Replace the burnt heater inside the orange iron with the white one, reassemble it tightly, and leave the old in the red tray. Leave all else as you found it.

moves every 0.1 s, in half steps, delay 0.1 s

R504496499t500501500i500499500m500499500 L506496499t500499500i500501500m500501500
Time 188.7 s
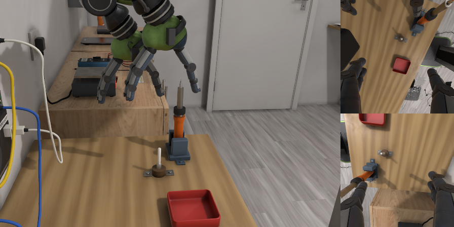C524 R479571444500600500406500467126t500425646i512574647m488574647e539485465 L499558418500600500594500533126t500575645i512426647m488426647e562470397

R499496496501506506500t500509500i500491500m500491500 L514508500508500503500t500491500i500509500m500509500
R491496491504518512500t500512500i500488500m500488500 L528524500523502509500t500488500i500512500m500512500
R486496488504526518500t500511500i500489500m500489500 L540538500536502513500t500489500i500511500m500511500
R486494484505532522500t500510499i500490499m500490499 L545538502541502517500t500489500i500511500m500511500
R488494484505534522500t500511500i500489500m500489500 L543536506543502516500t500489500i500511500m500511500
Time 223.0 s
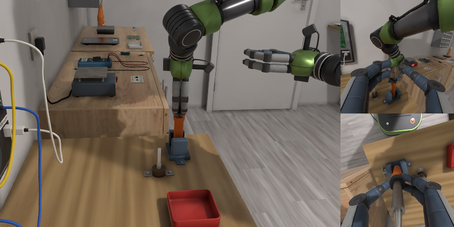C524 R510586461502600499519499402020t500479644i512517646m488516646e586499480 L550545444408499539539500592026t500522645i512479646m488479646e649497359

R504496498500366504500
R504496498499366503500
R504498500499370503500
R504498500499376503500
R503498501498406505500
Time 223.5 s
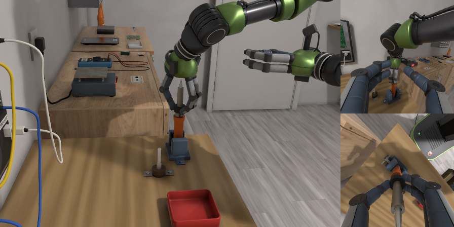C524 R510586460502600500594498466020t500479644i512517646m488516646e602505489 L550545444408499539539500592026t500522645i512479646m488479646e649497359

R503498501498448505500
hold
hold
hold
hold
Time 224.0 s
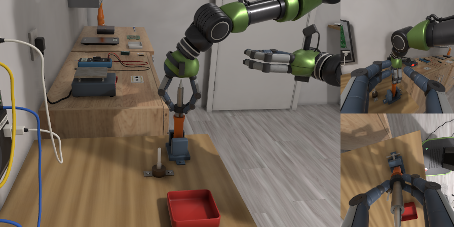C524 R510585460501600500600499497020t500480644i512518646m488516646e604505491 L550545444408499539539500592026t500522645i512479646m488479646e649497359

hold
R503496501
hold
R503496501
Ri500474488
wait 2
Rt500516494i500486495m500488496
R502500499t500499500i500499500m500499500
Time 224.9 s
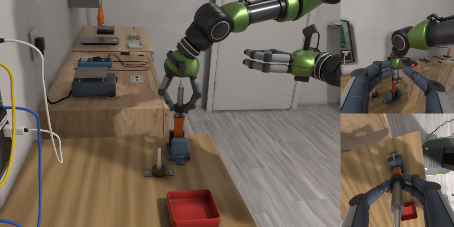C524 R510585460500600500600500497021t500479644i512518646m488517646e605505491 L550545444408499539539500592026t500522645i512479646m488479646e649497359

Rt500498500i500501500m500501500
R503500501500508500500t500498500i500503500m500503500
R503500501500542500500t500498500i500504500m500504500
R502500499500580500500t500495500i500509500m500509500
R500498500500608500500t500493501i500507500
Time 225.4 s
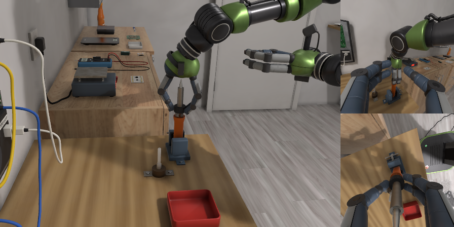C524 R510586460501600500597499475030t500474645i512522647m488521646e603505489 L550545444408499539539500592026t500522645i512479646m488479646e649497359

R500498500501624502500t500493501
R498496501501630502500t500498501m500503500
R499498498503632501500t500501500
R498498501502632499500
R500498500502632499500
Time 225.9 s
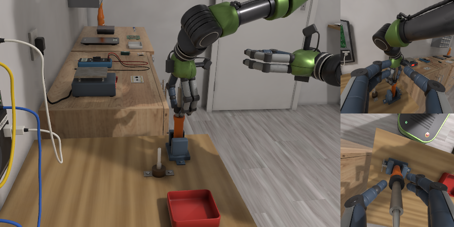C524 R510586460500600500531500405040t500470645i512527647m488527646e588499480 L550545444408499539539500592026t500522645i512479646m488479646e649497359

R501496502500634500500
R503496501500634500500
R504498503499632498500
R502498504499632498500
R502498504499632498500
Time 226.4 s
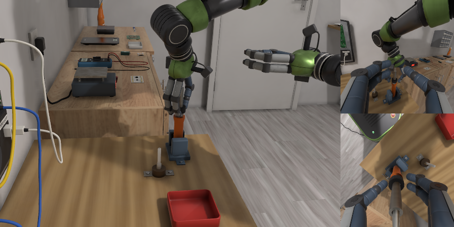C524 R510586460499600500434499425040t500471645i512527647m488527646e569489476 L550545444408499539539500592026t500522645i512479646m488479646e649497359

R501496502499632498500
R502498504499632498500
R502498504500632500500
R504498503500632500500
R503498501498632501500
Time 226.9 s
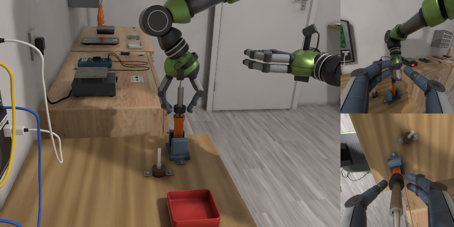C524 R510586460499600501402499520040t500471645i512527647m488527646e567489483 L550545444408499539539500592026t500522645i512479646m488479646e649497359

R503498501497632499500
R504498503497634499500
R504498503498634501500
R504500500498632501500
R504500500498632501500
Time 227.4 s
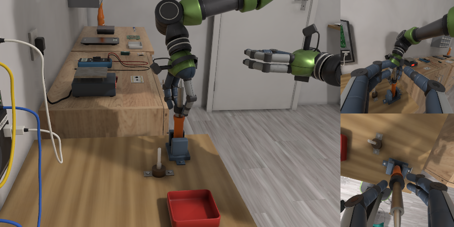C524 R510586461500600501458499591040t500471645i512527647m488527646e580497490 L550545444408499539539500592026t500522645i512479646m488479646e649497359

R504498500500630500500
R502498499498600501500
R502498499499554503500
hold
hold
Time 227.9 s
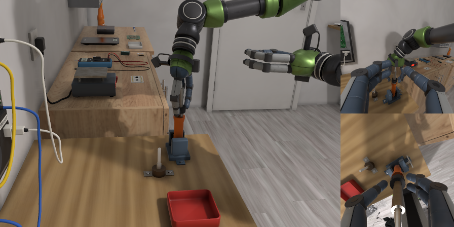C524 R510585460500600500532500595040t500471645i512527647m488527646e596504492 L550545444408499539539500592026t500522645i512479646m488479646e649497359

hold
Rt500501500i500498500m500499500
Rt500504500i500495500m500496500
hold
R503498501500498500500t500504500i500495500m500496500
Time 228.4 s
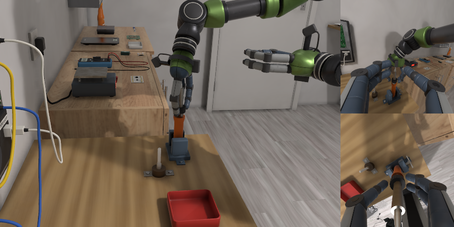C524 R510585460500600500532500595034t500473645i512524647m488525646e597504492 L550545444408499539539500592026t500522645i512479646m488479646e649497359

Rt500504500i500495500m500496500
Rt500504500i500495500m500496500
Rt500504500i500495500m500496500
R502500499500492500500t500504500i500495500m500496500
R503500501500452500500t500499500i500500499m500496500
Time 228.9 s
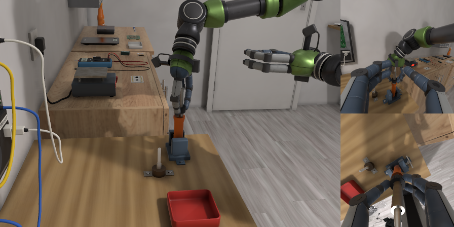C524 R510585460500600500530500595025t500478645i512519647m488520646e596504492 L550545444408499539539500592026t500522645i512479646m488479646e649497359

R503500501500410500500t500501500i500498499m500500501
R500500500500380500500t500513495i500489496m500492497
R499498498500370500500t500526488i500479492m500484493
R500498500499366498500t500529486i500477490m500480491
R500496500499366498500t500530485i500475489m500479491
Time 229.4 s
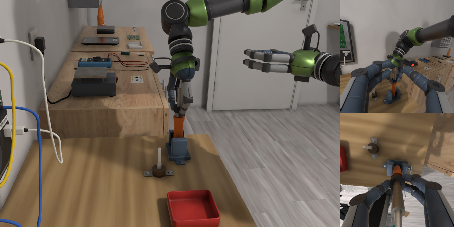C524 R511586461500600501448499585021t500480644i512520646m488516645e580498490 L550545444408499539539500592026t500522645i512479646m488479646e649497359

R496494497500366500500t500530485i500471488
R494494497500366500500i500470487m500484493
R493492490500366500500i500471488m500485493
R491492487499364498500
R493490483499364498500
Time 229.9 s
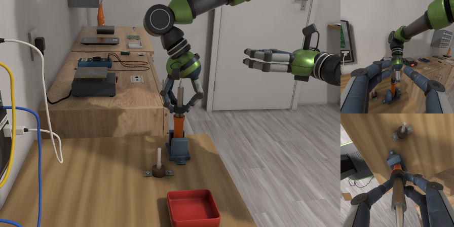C524 R511587463500600500400500499012t500484643i512523648m488502641e566488482 L550545445408500539539501592026t500522645i512479646m488479646e649497360

R495490482500364500500m500494496
R498492480500364500500 L504498495
R501492481500364500500m500501500
R504494482500362500500t500527486i500465486m500502502
R507496483500362500500
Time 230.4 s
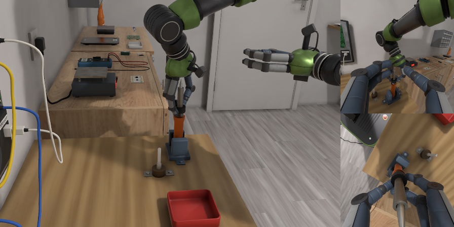C524 R509586462501600499450500414006t500485643i512524648m488491634e572491477 L550545445408500539539501592026t500522645i512479646m488479646e649497359

R506498485501362502500m500506505
R502500487501364502500
R501500488499364503500
R502502487499364503500
R505502488499362503500t500529485i500467485m500507506
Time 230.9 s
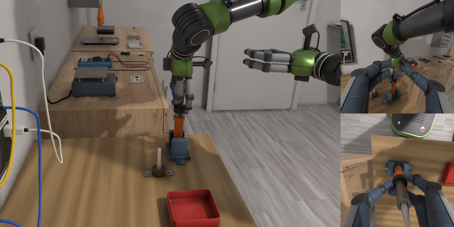C524 R509585462502600500549499413003t500485643i512521648m488488633e590501482 L550545445408500539539501592026t500522645i512479646m488479646e649497359

R507502487498364505500
R509504491498368505500
R510504490497376504500
R512504496497408504500
R511504494497448504500
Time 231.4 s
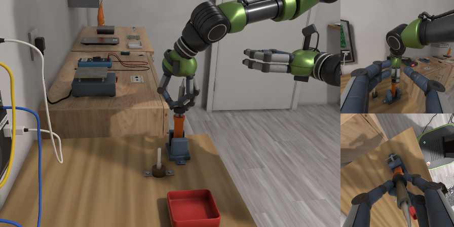C524 R509585461501600501599499488003t500484643i512520648m488489634e603505490 L550545444408499539539500592026t500522645i512479646m488479646e649497359

R511504494
Rm500506504
hold
Rt500525487i500471487m500505503
Rt500512495i500486495m500502501
Rt500499500i500501500m500501500
Rt500498500i500502500m500502501
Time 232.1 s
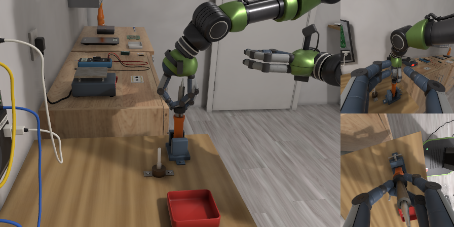C524 R509585461500600502600500496005t500483644i512521648m488488633e604505490 L550545444408499539539500592026t500522645i512479646m488479646e649497359

Rt500498500i500503500m500504501
Rt500498500i500504500m500506502
Rt500491500i500508499m500525508
Rt500488501i500506499m500538512
Rt500487501i500503499m500544513
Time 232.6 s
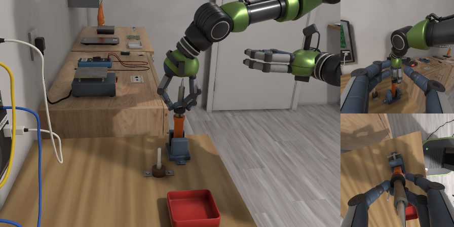C524 R509585460500600501600500497018t500476644i512527648m488494633e604505490 L550545444408499539539500592026t500522645i512479646m488479646e649497359

Rt500496501i500500499m500549512
Rt500502501m500548510
Rm500548508
Rm500546507
Rt500501500m500545506
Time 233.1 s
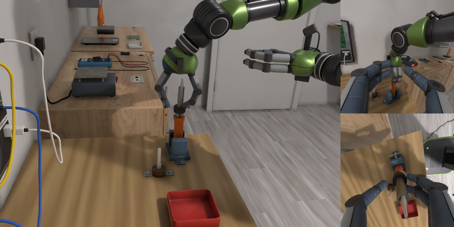C524 R509584460500600500600500497044t500471646i512528647m488536645e604505491 L550545444408499539539500592026t500522645i512479646m488479646e649497359

Rm500511503
Rm500479501
Rm500471500
Rm500478499
hold
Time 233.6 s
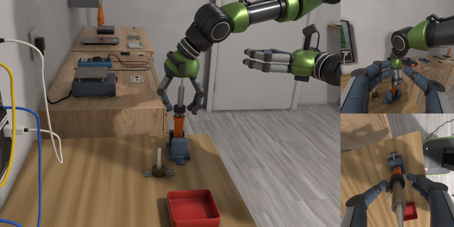C524 R510585460500600500600500497042t500471646i512528647m488533647e604505491 L550545444408499539539500592026t500522645i512479646m488479646e649497359

R500498500m500495499
hold
hold
hold
R503478501
R502456499500498500500
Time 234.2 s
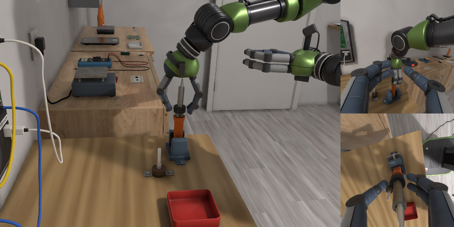C524 R510585460500600500600500497040t500471646i512528647m488528646e605505491 L550545444408499539539500592026t500522645i512479646m488479646e649497359

R503436496503498496500
R502430495505498493500
R502434492507498492500
R502446492507498492500
R502466495505500493500
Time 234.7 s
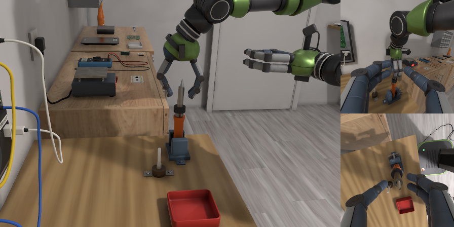C524 R510572459504600503600496499040t500471646i512528647m488528646e604505490 L550545444408499539539500592026t500522645i512479646m488479646e649497359

R501484497
hold
hold
hold
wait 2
R504500503
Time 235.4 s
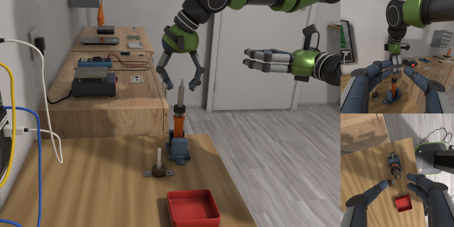C524 R510569459506600505600494498040t500471646i512528647m488528646e603505490 L550545444408499539539500592026t500522645i512479646m488479646e649497359

hold
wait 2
R503498505497500504500t500505500i500496500m500496500
R505498509494498506500i500495500
R507498510490498507500t500505500i500495500m500495500
R507498510489500506500t500505500i500495500m500496500
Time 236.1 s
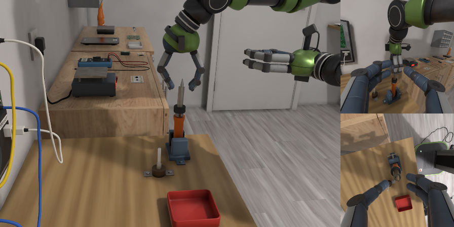C524 R510569459505600503600495499034t500474646i512526647m488526646e605505490 L550545444408499539539500592026t500522645i512479646m488479646e649497359

R506498506493500504500t500505500i500495500m500496500
R504498503496500502500m500496500
Rt500503499m500498500
Rt500509497i500494498m500494498
Rt500499500i500499500m500498500
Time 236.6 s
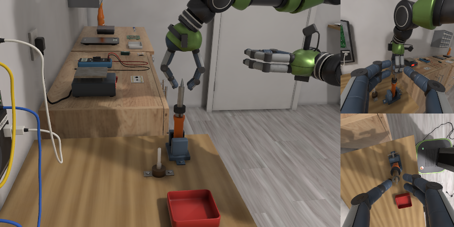C524 R511569460502600499600498499022t500481645i512519647m488520646e608506492 L550545444408499539539500592026t500522645i512479646m488479646e649497359

Rt500502501i500497501m500497501
Rt500501501i500497501m500498501
Ri500496500m500496500
R501498502t500505500i500494500m500495500
Rt500504500i500495500m500495500
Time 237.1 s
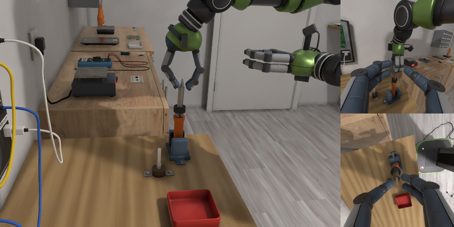C524 R511569460502600499600498499013t500485645i512515647m488516646e608506492 L550545444408499539539500592026t500522645i512479646m488479646e649497359

Rt500504500i500495500m500496500
Rt500504500i500494500m500495500
Rt500504500i500494500m500495500
Rt500499500i500494500m500495500
Ri500499499m500495500
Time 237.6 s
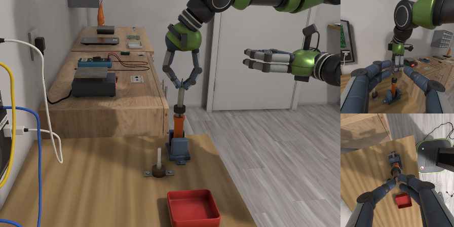C524 R511568460502600499600498499003t500489646i512509647m488510647e608506492 L550545444408499539539500592026t500522645i512479646m488479646e649497359

Rt500505498i500495498m500498499
Rt500514495i500492496m500494497
Rt500520491i500486494m500490494
R503500501t500518491i500484492m500489494
Ri500481491
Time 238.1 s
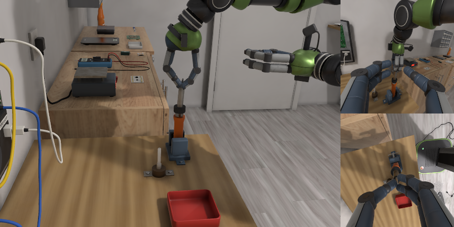C524 R511568460502600499600498499000t500493644i512509648m488502644e608506492 L550545444408499539539500592026t500522645i512479646m488479646e649497359

R503494501
R503488501i500482491m500494497
R504480503
R504474503
R504470503
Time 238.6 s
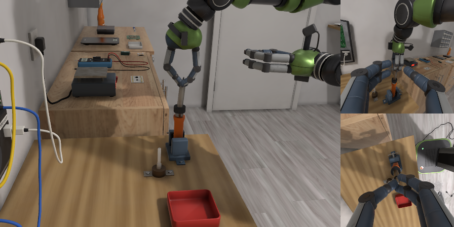C524 R511566461502600499600498499000t500495643i512508647m488501643e608506492 L550545444408499539539500592026t500522645i512479646m488479646e649497359

R504468503
R504468503i500488495
R504470503t500509496i500494498m500494498
R504480503t500510495i500496499m500492497
Rt500511494i500494497m500491496
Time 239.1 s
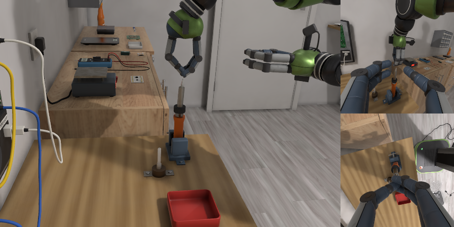C524 R511560461502600499600498499000t500498642i512497643m488503644e608506492 L550545444408499539539500592026t500522645i512479646m488479646e649497359

Rt500512494
hold
hold
R502500499500546500500t500508495i500497498m500494497
R502500499502590499500t500493500i500511502m500507501
R500498500502622499500t500477503i500525504m500521503
